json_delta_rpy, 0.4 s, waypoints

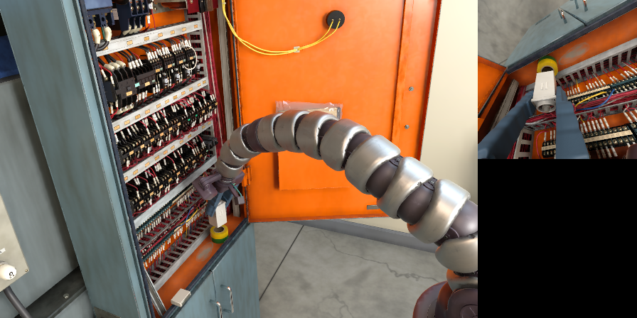R 797 -306 125, 47 -15 -87, 31 95 0, 46. Camera 157 630 833, 44 -79 -42, -89 -45 -7

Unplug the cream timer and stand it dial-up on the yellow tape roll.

{"arm": {"position": {"x": 0.4, "y": 1.0, "z": -5.1}, "grip": 0.31}}
